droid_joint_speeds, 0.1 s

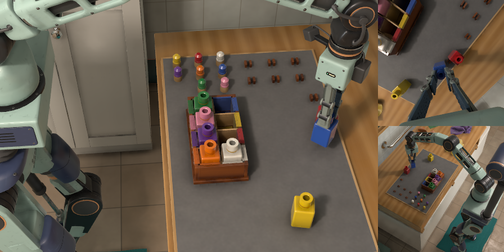R joints 13 58 17 58 -16 66 42, 683 -60 127, 1 0 -100, 63 77 0, 23. Torso joints 417. Base. Camera 333 -857 1037, 5 65 -76, 100 -8 0

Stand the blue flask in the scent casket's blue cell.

[0.14, -0.71, 0.16, 1.08, -0.01, -0.35, -0.37, 0.90, -0.001, 0.000, 0.000, 0.00]
